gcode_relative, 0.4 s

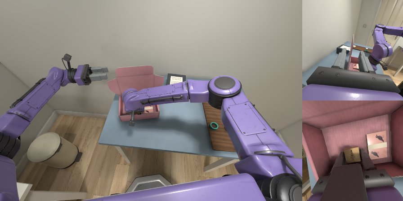R 514 23 20, 31 0 -95, -1 -100 0, 50. L 613 146 238, 0 -100 -1, -100 0 -1, 39. Base. Head -8 53. Camera 124 -10 634, 60 -8 -80, -14 -99 0

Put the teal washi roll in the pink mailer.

T1 G91 G1 X-6.6 Y-16.8 Z69.5 A0.0 B0.0 C3.0 S50.3
